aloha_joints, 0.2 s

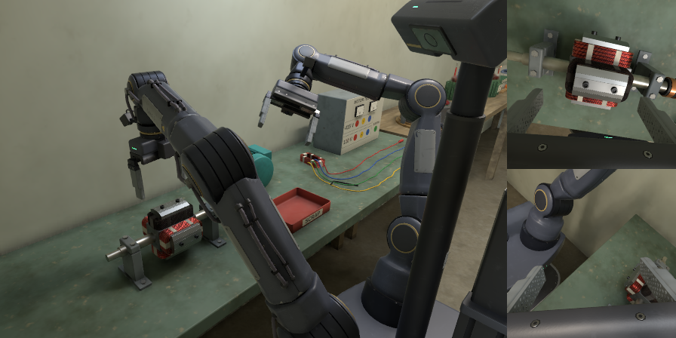R joints 10 18 44 72 24 98 75, 348 -29 330, -36 71 -60, 66 65 37, 110. L joints -9 27 7 56 -22 101 -161, 512 217 217, 0 -2 -100, 13 -99 2, 110. Torso joints 317. Base. Camera -183 600 599, 65 -64 -41, -70 -71 1
[-0.149, 0.470, 0.128, 0.985, -0.378, 1.767, -2.804, 1.00, 0.183, 0.307, 0.769, 1.257, 0.414, 1.712, 1.311, 1.00, 0.317, 0.000, 0.000, 0.000]

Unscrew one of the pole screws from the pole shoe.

[-0.175, 0.494, 0.156, 0.970, -0.403, 1.773, -2.890, 1.00, 0.183, 0.307, 0.769, 1.257, 0.414, 1.712, 1.311, 1.00, 0.317, 0.000, 0.000, 0.000]
